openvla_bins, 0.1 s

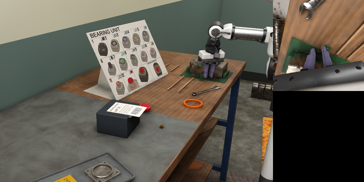R 346 -79 1460, -3 87 50, -97 8 -21, 19. Base. Camera 1360, 0 -93 -38

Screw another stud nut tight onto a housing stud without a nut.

128 129 129 128 128 128 44 128 128 128
